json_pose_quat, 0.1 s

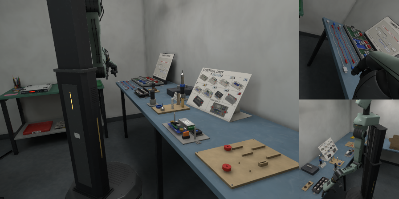R 480 233 979, 2 0 -100, 100 5 2, 79, tips 19 -11 148, 19 122 149, 8 52 90, -13 48 80. Base. Camera -930 -960 1255, 84 47 -27, 48 -88 -5
{"arm": {"position": [0.480, 0.233, 0.979], "rotation": [0.006, 0.690, 0.723, 0.004], "gripper": 0.079, "thumb": [0.019, -0.011, 0.148], "index": [0.019, 0.122, 0.149], "middle": [0.008, 0.052, 0.090], "ring": [-0.013, 0.048, 0.080]}, "base": [0.000, 0.000, 0.000]}

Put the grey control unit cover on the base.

{"arm": {"position": [0.492, 0.199, 0.976], "rotation": [0.007, 0.707, 0.707, 0.004], "middle": [0.008, 0.052, 0.089], "ring": [-0.013, 0.049, 0.079]}}
